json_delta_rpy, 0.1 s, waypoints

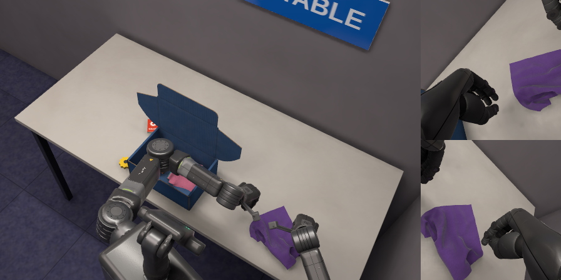R 497 -137 950, 0 0 -100, 91 41 0, 0, tips 16 58 116, 24 45 122, 4 51 123, -13 49 122, -28 51 109. L 459 54 933, 0 1 -100, -100 -2 0, 4, tips 14 -37 124, 22 -57 126, 4 -56 126, -13 -56 122, -28 -58 109. Base. Camera -168 -320 2297, 43 40 -81, 72 -69 4

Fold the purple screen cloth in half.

{"right": {"position": {"x": 1.0, "y": -0.6, "z": -6.2}, "thumb": {"thumb_x": 2.5, "thumb_y": 10.2, "thumb_z": -6.3}, "index": {"index_x": -4.2, "index_y": -6.7, "index_z": -3.5}, "middle": {"middle_x": 0.4, "middle_y": -5.0, "middle_z": -2.5}, "ring": {"ring_x": 0.0, "ring_y": 2.0, "ring_z": 0.0}, "little": {"little_x": 1.0, "little_y": 1.0, "little_z": 0.0}}, "left": {"position": {"x": 9.2, "y": -7.6, "z": -16.0}, "rotation": {"roll": -0.4, "pitch": -0.5, "yaw": -2.0}, "grip": 0.11, "thumb": {"thumb_x": 0.0, "thumb_y": 3.0, "thumb_z": 0.0}, "index": {"index_x": -1.0, "index_y": -2.0, "index_z": -1.0}, "middle": {"middle_x": 0.0, "middle_y": -2.0, "middle_z": -1.0}, "ring": {"ring_x": 0.0, "ring_y": -2.0, "ring_z": 0.0}, "little": {"little_x": 1.0, "little_y": -3.0, "little_z": 0.0}}, "base": {"forward": 0.1, "left": 0.0, "turn_left": 0.0}}
